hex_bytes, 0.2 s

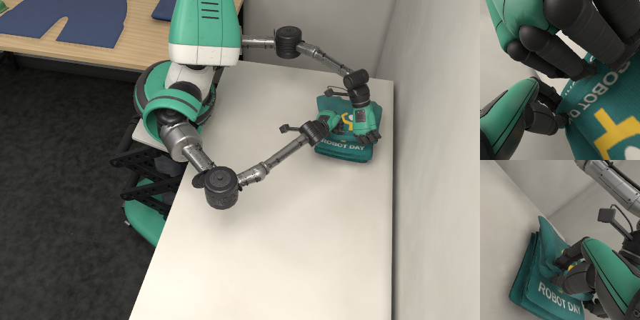R 305 1177 1156, 38 89 25, 29 -37 88, 2, tips 16 37 125, 22 55 125, 9 53 128, -13 47 122, -28 49 109. L 435 1179 1125, 52 84 14, 22 -29 93, 1, tips 17 -39 124, 21 -59 124, 5 -52 128, -13 -49 121, -27 -51 109. Base. Camera 1268, 0 75 66, 100 0 0

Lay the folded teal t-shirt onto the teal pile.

8027C1801800800800FFF8008008008008008008008008008008008008008008007FB7BB8057E7807811FFF800800800800800800800800800800800800800800800800800800
